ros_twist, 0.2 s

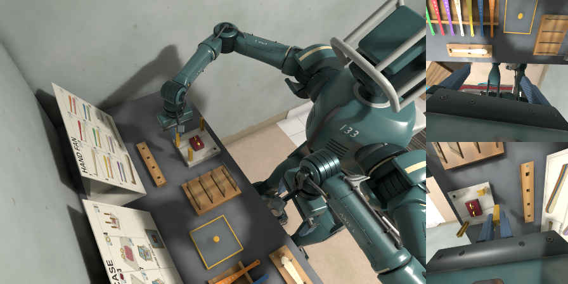R 510 -259 926, 1 0 -100, 98 20 1, 13. L 307 172 1070, 0 0 -100, 0 -100 0, 110. Base. Camera 622 386 1768, -22 -55 -81, -95 32 4

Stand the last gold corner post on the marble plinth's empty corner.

right_twist: {linear: {x: -0.237, y: 0.032, z: 0.008}, angular: {x: 0.00, y: -0.05, z: 0.00}}
right_gripper: {position: 0.008}
left_twist: {linear: {x: 0.000, y: 0.000, z: 0.000}, angular: {x: 0.00, y: 0.00, z: 0.00}}
left_gripper: {position: 0.110}
cmd_vel: {linear: {x: 0.000, y: 0.000}, angular: {z: 0.00}}
